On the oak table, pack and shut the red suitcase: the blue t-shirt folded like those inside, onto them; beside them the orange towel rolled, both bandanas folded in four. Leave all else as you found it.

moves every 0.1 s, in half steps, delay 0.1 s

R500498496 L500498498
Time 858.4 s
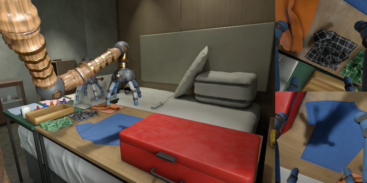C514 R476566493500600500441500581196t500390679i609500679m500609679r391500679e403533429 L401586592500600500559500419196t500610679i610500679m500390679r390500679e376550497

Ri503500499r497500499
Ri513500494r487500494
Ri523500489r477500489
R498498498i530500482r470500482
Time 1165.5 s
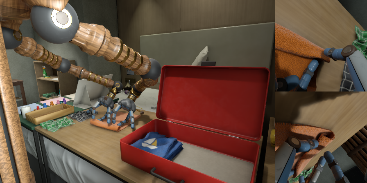C514 R460613517447571453447429454026t500477679i646500657m500523679r354500658e510521454 L420614541446571454447429454027t500523679i646500657m500477679r354500657e364519563

R504492506502500498500 L506492504502500498500
R508488510504500494500 L510488510504500494500
R509486514506500492500 L511484515506500492500
R509480512510500490500e512472507 L509480514508500490500
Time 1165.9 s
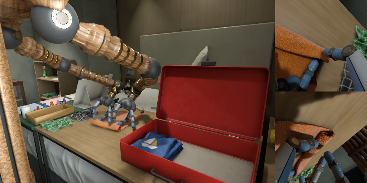C514 R461612519449573455445432452026t500477679i646500657m500523679r354500658e510519455 L422612543448573456445432452027t500523679i646500657m500477679r354500657e363517564

R506478508513500487500e520468497 L506478508511500486500
R504476502513500485500e522472491 L502476502513500485500
R500478498513500485500e523474487 L500476498515500485500
R498480496515500485500e525472487 L498480496513500485500
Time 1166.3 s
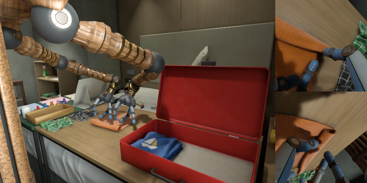C514 R462608521457582462438442447026t500477679i646500657m500523679r354500658e516512453 L423608546456581462438442447027t500523679i646500657m500477679r354500657e356512567

R498484496515500485500e523474485 L498484496513500485500
R498484496515500485500e519474489 L498486496513498485500
R496486492513500487500e517476489 L496486492513500485500
R493488488513500487500e517476489 L493488488513500483500
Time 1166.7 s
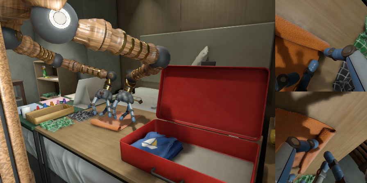C514 R462605521467590471432456441026t500477679i646500657m500523679r354500658e521505449 L423605546466589471433455441027t500523679i646500657m500477679r354500657e347508569

R491490484515500485500 L491490484513500483500
R489490479515500485500 L487490479513500485500e462488502
R485492475513500485500 L485492477513500485500
R487494477513500487500 L485494477513500487500
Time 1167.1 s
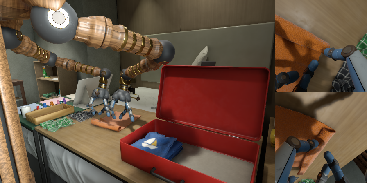C514 R460603518478596481428471437026t500477679i646500657m500523679r354500658e525499446 L421603543477596481428470438027t500523679i646500657m500477679r354500657e337506569

R487496477511500488500 L487496475511500488500
R489496481508500490500 L491496480506500490500
R493498486506500494500 L493498486504500492500
R496498492502500498500
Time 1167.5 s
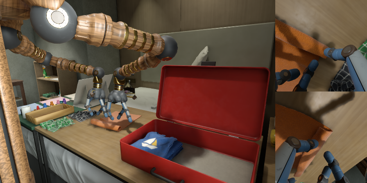C514 R458603515486598488426482435026t500477679i646500657m500523679r354500658e527496445 L419603539486598488426481436027t500523679i646500657m500477679r354500657e330506568

hold
L500498498
hold
R498500496 L498498496
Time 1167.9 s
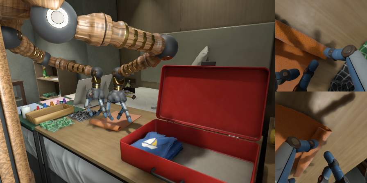C514 R458603514487598488426482435026t500477679i646500657m500523679r354500658e527496445 L419603538487598488425482436027t500523679i646500657m500477679r354500657e330506568

R496500492502500498500 L496498492502500500500
R493500488e498494506 L493500488504500498500
R489500479502500496500 L489500481504500496500
R487502475504500494500 L485502477504498494500
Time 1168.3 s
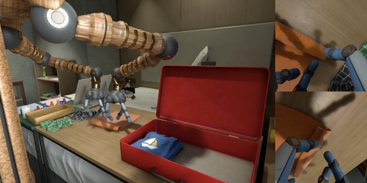C514 R457603513488599489426484435026t500477679i646500657m500523679r354500658e527495445 L418603537488599490425484436027t500523679i646500657m500477679r354500657e328507568

R483506473506500492500 L483506473506500492500e482504495
R481512469508500492500 L483512469508500492500e482506495
R483518471508500490500 L485516471508500490500e478512493
R487522475508500490500 L485522475506500490500
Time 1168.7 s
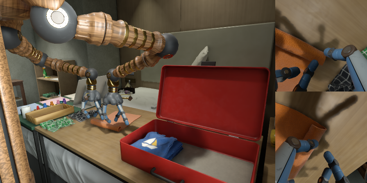C514 R453605507493600495425491435026t500477679i646500657m500523679r354500658e527495445 L414605532493600495425492435027t500523679i646500657m500477679r354500657e323508567

R489528479506500492500 L489528481506500492500
R493530486504500494500 L493530486506500494500
R496530492504500496500 L496528490504500496500
R498526496504500496500 L498526496
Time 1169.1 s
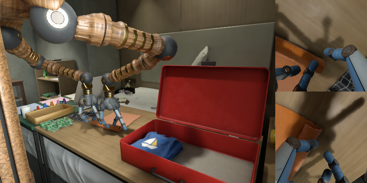C514 R451612504499600499424498434026t500477679i646500657m500523679r354500658e526499446 L412612528499600499425499434027t500523679i646500657m500477679r354500657e320513564

R500520498 L500520500502500498500
R502512500 L502512502
R502506500
hold
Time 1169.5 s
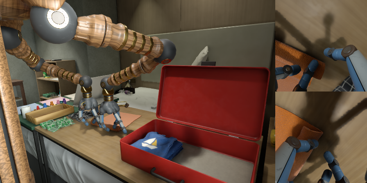C514 R451616504500600500424500434026t500477679i646500657m500523679r354500658e525501446 L413616529500600500425500434027t500523679i646500657m500477679r354500657e320515564

hold
hold
R502498500 L502498500
R504496502 L504498502
R506496506 L506498506
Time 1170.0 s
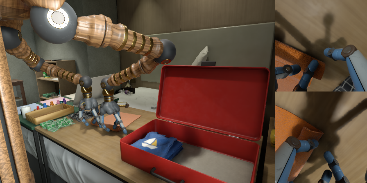C514 R452616505500600500424500434026t500477679i646500657m500523679r354500658e525501446 L413616529500600500425500434027t500523679i646500657m500477679r354500657e320515564

R508498508 L508498510
R509498512e498494506 L509498512498500500500
R511496515500500502500e498492506 L511496513
R511496515 L511496515
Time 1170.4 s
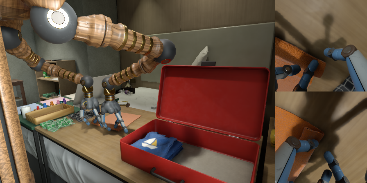C514 R453616507500600500424500434026t500477679i646500657m500523679r354500658e525499447 L415615532500600500425500434027t500523679i646500657m500477679r354500657e321514564

R511496513 L511498513
R511496513 L511498513
R511496515 L509496514e514490507
R509496514 L509496514e514490507
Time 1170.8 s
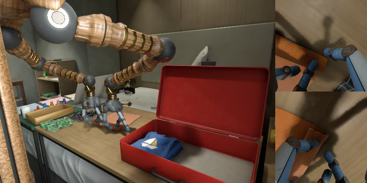C514 R456615511499600500424499435026t500477679i646500657m500523679r354500658e525499447 L417615536500600499425499434027t500523679i646500657m500477679r354500657e322513565

R509496514 L509496514
R509496514 L509496514
R509496514 L509496514
R511496513 L511496513
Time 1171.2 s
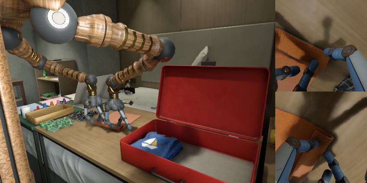C514 R458614515499600500424499435026t500477679i646500657m500523679r354500658e525499448 L419615539500600499425500434027t500523679i646500657m500477679r354500657e324512566

R511498513 L511496513
R511498515 L511496515
R509496514 L509496514
R509496512 L509496512
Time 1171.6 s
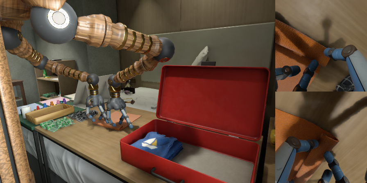C514 R461614518499600500424499435026t500477679i646500657m500523679r354500658e524499449 L422614543500600499425500434027t500523679i646500657m500477679r354500657e325511566

R508496510 L508496510
R508498506 L506498506
R506498504 L504498504
hold
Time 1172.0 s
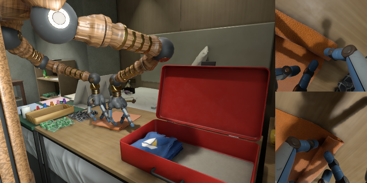C514 R462614521499600500424499435026t500477679i646500657m500523679r354500658e524499449 L423614545500600499425500434027t500523679i646500657m500477679r354500657e326511566

hold
hold
R500494496t500501500m500499500 L500492496t500499500m500502499
R498488494502500498500t500505498i497500503m500493497r502500501e500488504 L500486494502500500500t500495498i497500502m500508496r503500503
R497482488t500501499i500500501m500498499r500500499 L498482490502500498500t500499500i499500500m500502499r500500501
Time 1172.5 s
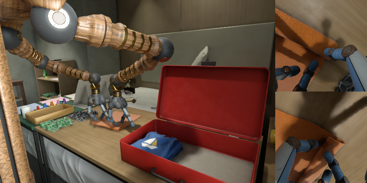C514 R462613521500600500424500435025t500478679i646500657m500522679r354500658e524497449 L423613546500600500425500434025t500522679i646500657m500478678r354500657e326511567

R493480482502500496500t500505498i497500503m500493497r502500502 L497480486504500498500t500496498i497500502m500507497r503500503
R489486475502500496500t500499502i501500499m500502502r498500499 L491486478504500496500t500493496i495500505m500511495r505500505
R483496471504500496500t500501500i500500499m500498499r501500501 L485494469504500496500t500501500i502500499m500498501r499500499e486500497
R481502469504500494500t500498501i502500498m500503502r499500499 L481500467504500496500t500499500i499500501m500500501r499500499e482502497
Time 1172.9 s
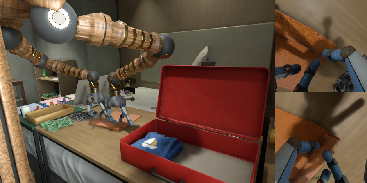C514 R461610517502600502424503435018t500481678i644500660m500518677r355500658e525495448 L422610542502600502425503434008t500515675i642500661m500488674r358500662e323510566

R481504469504500494500i504500496 L481504469504500494500t500505503i503500497m500494504r496500497e484508493
R485514475i505500496 L485516477t500499500i501500499m500502499r501500501
R491526484 L491526486t500503502i505500496m500496502r499500499
R496530492 L496530492m500496502
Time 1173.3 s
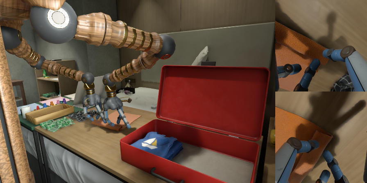C514 R457612512505600505425507435021t500480678i645500659m500520679r354500658e525497448 L418613537505600504425507434015t500518677i642500662m500484677r356500659e320513565

R500526496i501500499 L500526496
R500520498 L500518498r497500497
R500512498 L500512498
R500506498 L500506498
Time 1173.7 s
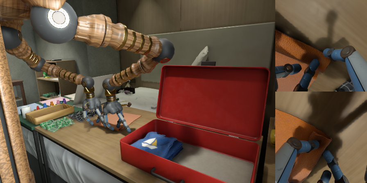C514 R457618512505600504425507435020t500480678i646500657m500520679r354500658e524500448 L418618537505600504425507434021t500521679i646500658m500481678r356500660e320515564

Rt500499501 Lm500498501
Lm500497501
Rt500498501
hold
Lm501497502
R500500498t500497502 Lm501496502
L500502498m501496503
hold
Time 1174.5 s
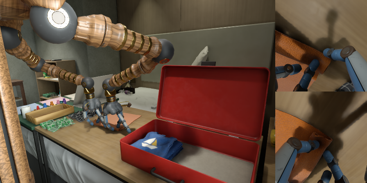C514 R457618512506600505425507435020t500480679i646500657m500520679r354500658e524500448 L418618537505600505425507434021t500521679i646500658m500481678r356500660e320516563

Rt500497502
Lm501495503
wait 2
Rt500504500m500495500 Lt500495500m500503501r498500498
Rt500505500 Lm500504501
Rt500505500m500495500 Lt500495500m500504501
Rt500505500m500495500 Lt500495500m500499500r497500497
Rt500499500m500494500 Lt500495500
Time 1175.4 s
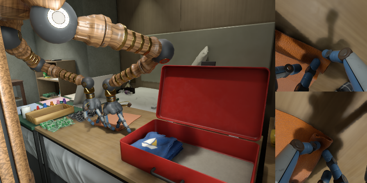C514 R457618512506600505425507435011t500485679i646500657m500516679r354500658e524500448 L419618537506600505425507434011t500515679i646500658m500485679r358500661e320515564

Rm500494500 Lt500495500
R498500496m500493499 L498502498t500494500
R500500496m500492500 Lt500494500
Rm499491500 Lt500493500
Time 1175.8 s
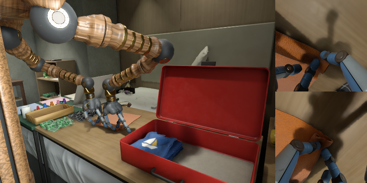C514 R457618512506600505425507435007t500484679i646500657m501510680r354500658e524500448 L418618537506600505425507434007t500509680i646500658m500483678r358500661e320515564

Rt500501500m499492499 Lt500493500
Rt500506497i497500502m500490492r502500502 Lt500493496i499500501m500507497r497500497
R502504498t500511495i494500505m500484488r507500506 Lt500489492i495500504m500514493r501500501
R502502498t500513493i492500506m500481486 Lt500488490i492500506m501519490r505500504
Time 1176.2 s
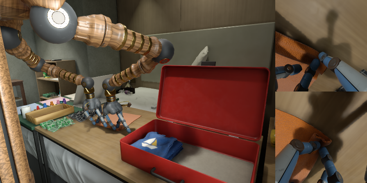C514 R457618512505600505425507435000t500485679i644500659m500504679r355500658e524500448 L418618536506600504425507434001t500503680i645500658m499483678r359500662e320515564

Ri492500506m500483489r508500506 Li492500506r507500505
R500502496i492500506r508500506 Li492500506r508500506
Ri492500505r508500506 L498504498t500489493i492500506r508500506
Ri492500505r508500505 Li492500505r508500505
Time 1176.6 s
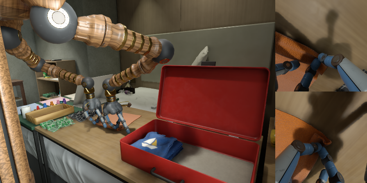C514 R457618512505600505425507435000t500488677i635500666m500501677r365500667e524501448 L418618537505600504425507434000t500503678i635500666m499485677r367500668e320516563

Ri492500505r508500505 L498502498i492500505r503500502
Ri492500505r508500505 Li492500505r501500501
Ri492500504r508500505 Li492500505r503500501
Ri492500504r506500503 Li492500504r501500500
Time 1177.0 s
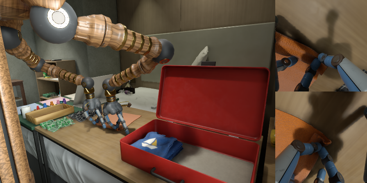C514 R457618512505600505425507435000t500488677i624500672m500501677r375500673e524501448 L418618537506600505425507435000t500503678i625500673m499485677r371500671e320516563

Ri493500504 Lr499500499
Ri495500503r502500501 Li496500502r494500496
Rr504500502 Li497500501
hold
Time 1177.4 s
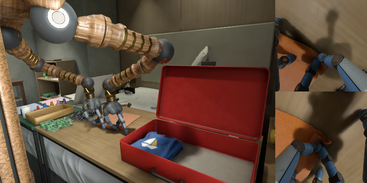C514 R457618512505600505425507435000t500488677i616500677m500501677r379500675e524501448 L418618537506600505425507435000t500503678i617500677m499485677r377500675e320516563

Rr503500501
L500504498
Rr503500501
R502504498
Rr503500501
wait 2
R502500498 L498500498500500502500
R502496498498500502500 L500498500498500504500
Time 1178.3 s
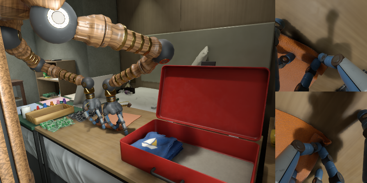C514 R457618512505600505425507435000t500488677i616500677m500501677r383500676e524501448 L418618537505600505425507434000t500503678i616500677m499485677r376500674e321516564

R504492498494500506500 L502494500496500506500
R504488500494500508500 L502488502494500508500
R504486502494500508500 L502484502494500510500
R504484502492500510500 L502482502492500510500
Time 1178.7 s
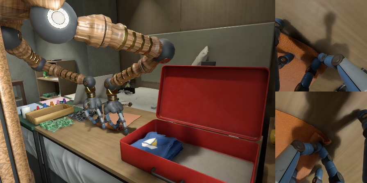C514 R457616512501600501424501435000t500488677i616500677m500501677r384500677e525500447 L418617537501600501425501434000t500501677i616500677m500488677r376500674e324514565

R504482502492500510500 L502482502492502510500m500512493
R502484500494500508500 L502484500494502510500
R502490498496500506500 L502490500t500501503i530500481m500500502r478500483
Lt500500503m500501502
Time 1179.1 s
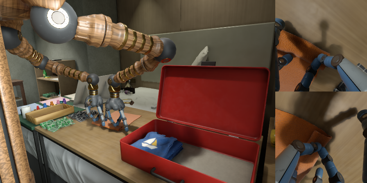C514 R458613513495600495425493435000t500487677i616500677m500502677r384500677e526499446 L419613538494600496424493435000t500502677i617500676m500487677r376500674e327511566

R500498498 Lt500501502m500503501
Rm500486490 Lt500506499i507500494m500505500r487500489
R502494500t500506496i504500498m500492493r496500498 L502494500t500511499m500499499
R506490506t500494499i517500491m500512501r483500491 L506488506t500515498m500492499r495500496
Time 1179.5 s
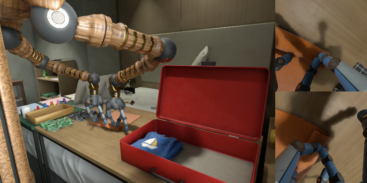C514 R458613513494600495425492435000t500487677i616500677m500502677r384500677e526499446 L419613538494600496424493435000t500507680i645500658m500488680r357500660e327511566

R511484515502500498500t500482502i517500490m500524503r479500487 L511482513502500498500t500517499m500485500
R517480523502500496500t500481502i519500487m500527503r479500486 L517478519502498496500t500519500m500482500
R523484531502500496500i516500488m500521502r484500488 L523482529t500513500
R526494539502500498500m500511500 L526492537502500498500
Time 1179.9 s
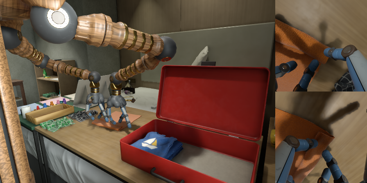C514 R461609517496600496425494435035t500470679i637500665m500525679r361500663e525497447 L422609542496600496425494434036t500529679i646500658m500473678r354500658e328509567

R528498543502500498500i506500495e487500517 L530498541
R528498543502500498500e487498517 L530500541502500498500
R528498543e487502515 L530498543
R528500541502500498500e485504517 L530498543502500498500
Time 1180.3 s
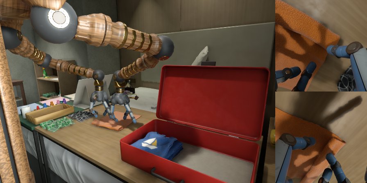C514 R467609527497600497425496435045t500468679i646500658m500532679r354500657e523497451 L428609552497600497425495435045t500532679i646500658m500468678r354500658e332509568

R528498541e485502517 L528498543
R530498543504500498500e483504521 L528498543502500496500
R528498543 L528496543
R528498543502500498500 L526498543504500498500e530494503
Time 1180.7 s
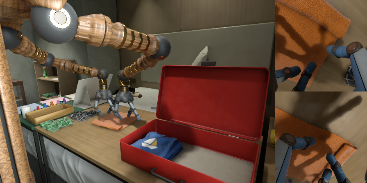C514 R473609538498600498425497434045t500468679i646500658m500532679r354500657e520497455 L435609562498600498424497435045t500532679i646500658m500468678r354500658e337508569

R530498541502500496500 L528498543e532494503
R528498541 L530498541502500498500e530498501
R526498541504500498500 L528498541502500498500e530502499
R528498543 L526498543504500498500e530500499
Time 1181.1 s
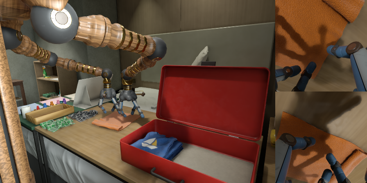C514 R480609548499600498425498434045t500468679i646500658m500532679r354500657e515498459 L441609572499600499424498435045t500533679i646500658m500468678r354500658e343507569

R530500543 L528500543e532502499
R530502541502500498500 L528500543502500498500e536502500
R528508541 L528506541
R526512541 L526514539
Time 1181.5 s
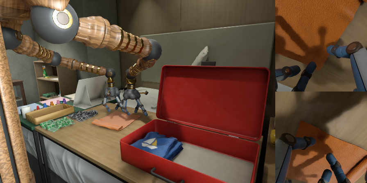C514 R486610558499600499425499434045t500468679i646500658m500532679r354500657e509500464 L447610582500600500424499435045t500533679i646500658m500468678r354500658e349507569

R517524527 L521524527
R510532510 L509532512
R502532500 L502530500
R498522498 L500522496
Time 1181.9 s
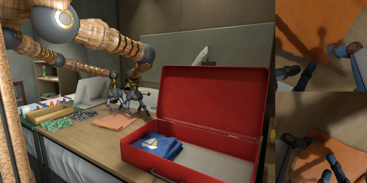C514 R490616563499600499425499434045t500468679i646500658m500532679r354500657e504506467 L451616588500600499424499435045t500532679i646500658m500468678r354500658e354511567

R500510498 L500510498
R500504496
hold
hold
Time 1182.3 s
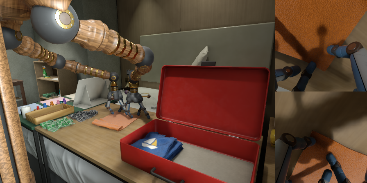C514 R489619563500600500425500434045t500468678i646500658m500532679r354500657e503507467 L451618588500600500424500435045t500532679i646500658m500468678r354500658e354512567

hold
L500500496
R500500498t500500501 L500502496
R500502498
Rm501501501
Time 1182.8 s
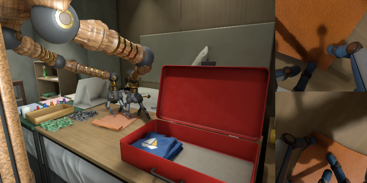C514 R489619563500600500425500434044t500468679i646500658m500532679r354500657e503507467 L451619588500600500424500435045t500532679i646500658m500468678r354500658e354512567

R500502496 L500502498m500499501
Rt500499500
Lt500500501
Lm501499501
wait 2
Rm500499500 Lt500498500m500501500
R500504496t500505500m500495500 Lt500494500m500505500
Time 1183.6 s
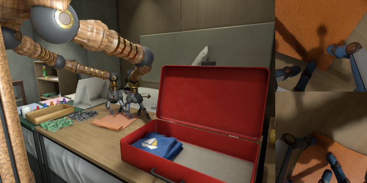C514 R489619563500600500425500434044t500468679i646500658m500532679r354500657e503507467 L451619588500600500424500434044t500531679i646500658m500468679r354500658e354513567

R498504496 L498502496
R498502494t500505500m500495500 Lt500494500m500505500
R498502494t500504500m500495500 L496502496t500494500m500505500
Rt500504500m500495500 Lt500495500m500505500
